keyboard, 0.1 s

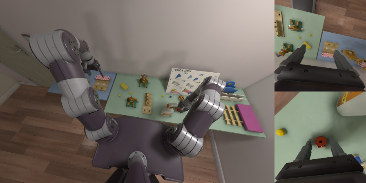R 428 887 313, 0 100 0, -86 0 51, 60. L -305 526 456, 0 100 0, -99 0 14, 94. Base. Camera 909, 0 86 51, 100 0 0

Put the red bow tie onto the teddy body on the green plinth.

R> f2
